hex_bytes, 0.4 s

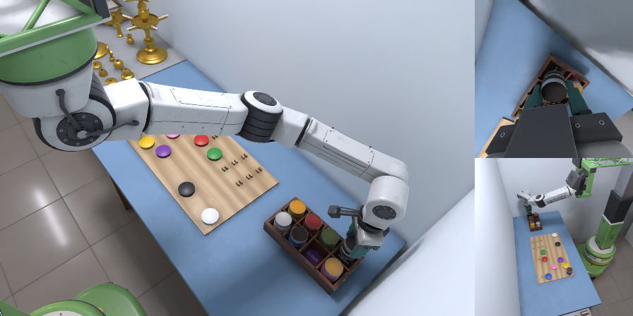R 332 806 361, 0 100 0, -7 0 -100, 49. Base. Camera 935, 2 78 63, 100 -3 0

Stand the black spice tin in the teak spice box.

7FA8019E4800800800919800800800
